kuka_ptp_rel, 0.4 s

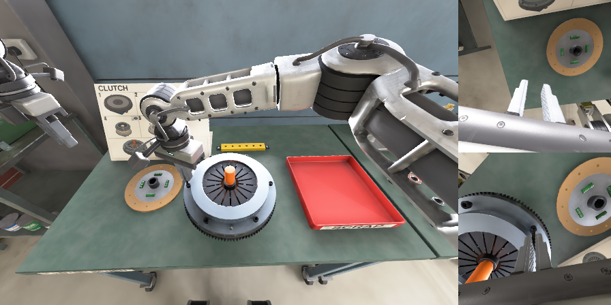R joints 99 -8 -103 81 -78 78 -71, 376 119 144, 0 0 -100, 39 92 0, 5. L joints 79 72 -61 95 -92 108 1, 419 419 233, 0 0 -100, -34 -94 0, 24. Torso joints 462. Base. Head 0 45. Camera 121 0 487, 71 0 -71, 0 -100 0

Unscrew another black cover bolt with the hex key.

R: PTP_REL {A1 2.27, A2 0.26, A3 -2.37, A4 1.92, A5 2.30, A6 -2.64, A7 51.01}
R: GRIP(0.4)
